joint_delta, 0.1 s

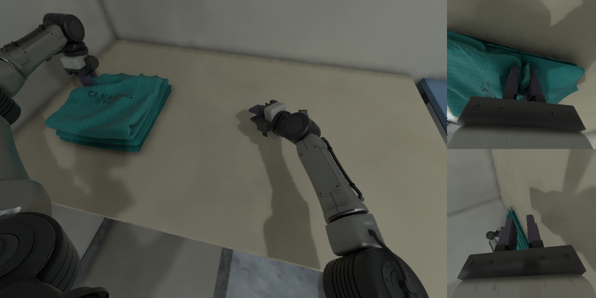R joints 75 -18 -80 41 113 -33 -139, 590 333 65, 12 91 -40, -5 -40 -91, 21. L joints 73 95 -75 56 93 -98 -88, 255 821 70, -12 -10 -99, 75 64 -16, 15. Torso joints 178. Base. Head 49 54. Camera 208 55 518, 38 44 -81, 75 -66 0

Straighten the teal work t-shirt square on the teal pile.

L505512510518494505507496 B500500500
